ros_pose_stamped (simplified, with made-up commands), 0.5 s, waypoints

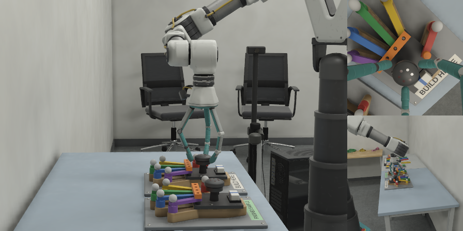R 487 -160 88, 0 0 -100, -82 57 0, 54, tips 0 -33 199, 29 16 199, -29 17 199. Base. Camera 1692 800 458, -74 -66 -16, -66 75 0
pose: {position: {x: 0.4866, y: -0.1598, z: 0.0884}, orientation: {x: 0.463, y: -0.886, z: 0.000, w: 0.001}}
gripper: {position: 0.0539}
thumb: {thumb_x: 0.0000, thumb_y: -0.0333, thumb_z: 0.1992}
index: {index_x: 0.0292, index_y: 0.0165, index_z: 0.1990}
middle: {middle_x: -0.0286, middle_y: 0.0169, middle_z: 0.1993}
base: {forward: 0.0000, left: 0.0000, turn_left: 0.000}

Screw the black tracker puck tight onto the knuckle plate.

pose: {position: {x: 0.4865, y: -0.1596, z: 0.0887}, orientation: {x: 0.877, y: -0.481, z: -0.001, w: 0.001}}
gripper: {position: 0.0546}
thumb: {thumb_x: 0.0000, thumb_y: -0.0332, thumb_z: 0.1991}
index: {index_x: 0.0294, index_y: 0.0166, index_z: 0.1990}
middle: {middle_x: -0.0286, middle_y: 0.0172, middle_z: 0.1993}
base: {forward: 0.0001, left: 0.0000, turn_left: 0.000}
